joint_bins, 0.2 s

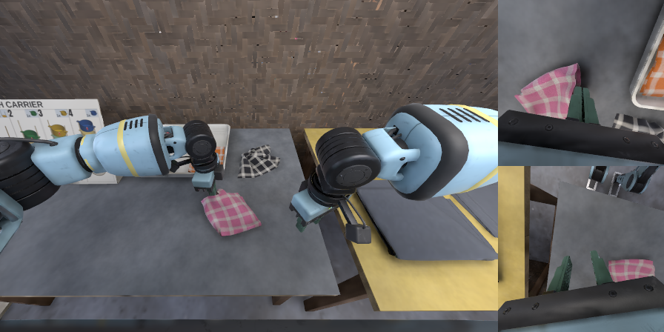R joints 130 40 -103 129 95 -81 60, 377 -141 929, 0 0 -100, -46 89 0, 34. L joints 113 29 -95 96 85 -84 -27, 516 119 860, 0 0 -100, 100 -7 0, 1. Torso joints 400. Base. Head 0 46. Camera 197 0 1305, 70 0 -72, 0 -100 0

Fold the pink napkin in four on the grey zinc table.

128 128 128 128 128 128 128 79 129 133 127 130 129 129 152 2 128 128 128 128 128 128
